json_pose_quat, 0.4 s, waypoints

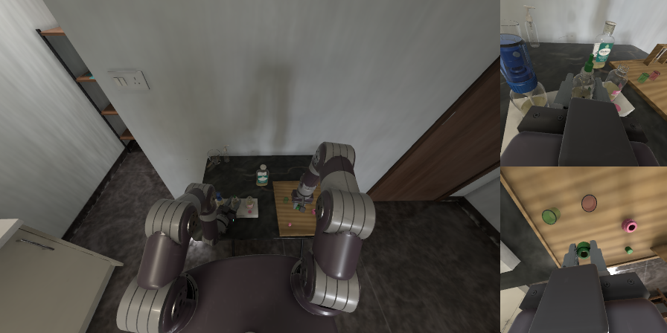R 420 -305 79, 1 -1 -100, -19 -98 1, 25. L 477 26 94, 85 -49 -18, -50 -86 -1, 39. Base. Head -6 49. Camera 20 -9 888, 66 -6 -75, -10 -100 0
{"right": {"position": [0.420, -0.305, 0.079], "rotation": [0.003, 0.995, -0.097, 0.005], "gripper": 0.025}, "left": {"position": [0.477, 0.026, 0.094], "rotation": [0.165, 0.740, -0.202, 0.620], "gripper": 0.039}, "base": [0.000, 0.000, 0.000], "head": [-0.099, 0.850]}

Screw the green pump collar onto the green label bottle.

{"right": {"position": [0.437, -0.209, 0.117], "rotation": [0.000, 0.971, 0.241, 0.003], "gripper": 0.000}, "left": {"position": [0.477, 0.026, 0.093], "rotation": [0.167, 0.741, -0.202, 0.619], "gripper": 0.029}}
